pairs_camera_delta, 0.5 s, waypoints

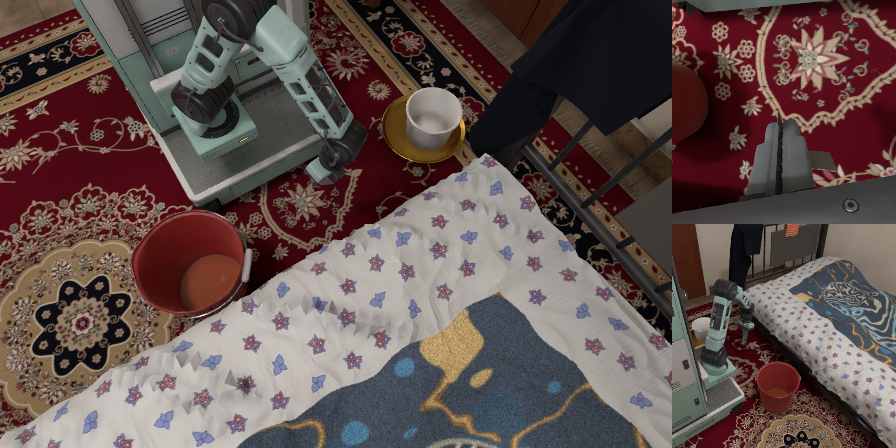R -50 -121 1183, -32 27 91, 70 -58 42, 2. Camera 1364, 0 -39 -92

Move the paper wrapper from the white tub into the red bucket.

position x=-162 y=+94 z=-70 rotation rx=+5.6 ry=-18.0 rz=-31.3 grip=-2
